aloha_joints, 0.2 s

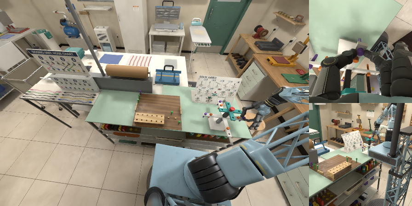R joints 62 55 25 83 -16 64 125, 557 -476 1055, -15 30 -94, -93 -36 4, 14, tips 0 -20 175, 30 102 174, 0 17 178, -30 95 176. Torso joints 706. Base. Camera 12 215 1848, 58 10 -81, 16 -99 0
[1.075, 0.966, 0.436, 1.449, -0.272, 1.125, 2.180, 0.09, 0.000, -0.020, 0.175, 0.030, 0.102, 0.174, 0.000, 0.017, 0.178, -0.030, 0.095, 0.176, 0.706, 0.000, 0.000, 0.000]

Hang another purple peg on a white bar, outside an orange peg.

[1.074, 0.966, 0.435, 1.449, -0.273, 1.125, 2.180, 0.08, 0.000, -0.021, 0.175, 0.030, 0.101, 0.174, 0.000, 0.018, 0.178, -0.030, 0.095, 0.176, 0.706, 0.000, 0.000, 0.000]
